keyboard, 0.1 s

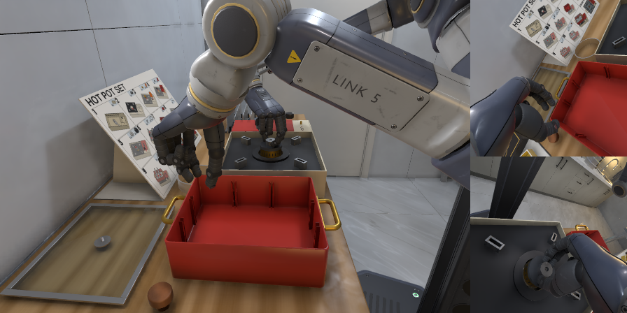R 80 290 704, -1 100 0, 63 0 -78, 22, tips 16 28 125, 24 66 126, 6 66 126, -10 40 66, -21 39 60. L -62 207 371, 0 100 0, 75 0 -66, 24, tips 15 -27 124, 24 -66 125, 7 -66 125, -10 -40 66, -21 -39 60. Base. Camera 399, -2 43 90, 100 5 0

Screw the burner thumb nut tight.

R> e1 x17 thumb 0 5 -1 index 0 -2 -1 middle 0 -2 -1 ring 0 0 -2 little 0 0 -1
